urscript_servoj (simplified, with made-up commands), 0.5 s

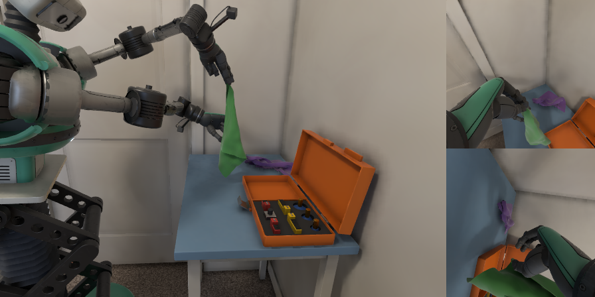R joints 85 -24 -92 41 15 -86 28, 618 114 907, 34 -75 -57, 91 42 0, 25, tips 15 27 124, 24 66 125, 6 67 126, -10 40 66, -21 39 60. L joints 122 16 -92 88 63 -110 137, 582 47 1137, 46 -7 -88, -37 -92 -12, 0, tips 14 -43 125, 24 -47 125, 6 -52 126, -10 -43 56, -22 -42 50. Torso joints 222. Base. Camera 242 -723 1175, 37 87 -31, 92 -38 3
right: servoj([1.4757, -0.4124, -1.5999, 0.7238, 0.2623, -1.4994, 0.4940])
right: rq_move(189)
right: set_thumb([0.015, 0.027, 0.124])
right: set_index([0.024, 0.066, 0.125])
right: set_middle([0.006, 0.067, 0.126])
right: set_ring([-0.010, 0.040, 0.066])
right: set_little([-0.021, 0.039, 0.060])
left: servoj([2.1302, 0.2814, -1.6137, 1.5439, 1.0964, -1.9286, 2.3947])
left: rq_move(255)
left: set_thumb([0.014, -0.043, 0.125])
left: set_index([0.024, -0.047, 0.125])
left: set_middle([0.006, -0.052, 0.126])
left: set_ring([-0.010, -0.043, 0.056])
left: set_little([-0.022, -0.042, 0.050])
set_torso([0.222])
set_base([0.000, 0.000, 0.0000])

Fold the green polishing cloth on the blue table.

right: servoj([1.4742, -0.4139, -1.5997, 0.7207, 0.2616, -1.4977, 0.4942])
right: set_ring([-0.011, 0.040, 0.066])
left: servoj([2.1852, 0.2157, -1.6833, 1.4805, 1.1655, -1.8813, 2.4153])
left: set_thumb([0.016, -0.055, 0.121])
left: set_index([0.022, -0.042, 0.123])
left: set_middle([0.006, -0.045, 0.123])
left: set_ring([-0.010, -0.044, 0.055])
left: set_little([-0.021, -0.041, 0.051])
